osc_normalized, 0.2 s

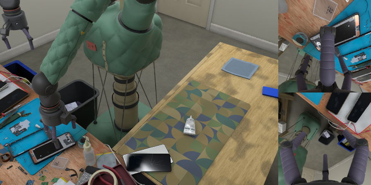R 472 -128 221, 0 0 -100, 93 -38 0, 102. L 604 261 53, -1 -3 -100, 97 -22 0, 102. Camera 887 899 790, -57 -51 -64, -66 75 0

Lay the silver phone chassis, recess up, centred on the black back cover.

[0.000, 0.000, 0.000, 0.000, 0.000, 0.000, -1.00, -0.003, -0.002, 0.227, 0.026, 0.004, 0.000, -0.99]
